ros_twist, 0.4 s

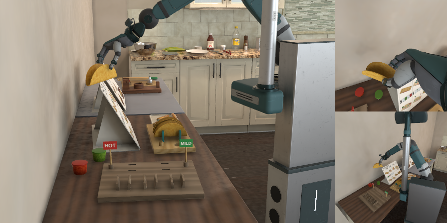R 299 638 367, -28 44 -85, 86 52 -1, 36, tips 15 21 124, 22 72 125, 4 71 125. Base. Camera -1270 1051 597, 89 -38 -25, -39 -92 -1

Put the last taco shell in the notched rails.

twist: {linear: {x: 0.001, y: -0.002, z: -0.001}, angular: {x: 0.00, y: 0.00, z: 0.00}}
gripper: {position: 0.021}
thumb: {thumb_x: 0.000, thumb_y: 0.000, thumb_z: 0.000}
index: {index_x: 0.000, index_y: 0.000, index_z: 0.000}
middle: {middle_x: 0.000, middle_y: 0.000, middle_z: 0.000}
cmd_vel: {linear: {x: -0.146, y: 0.006}, angular: {z: -0.226}}
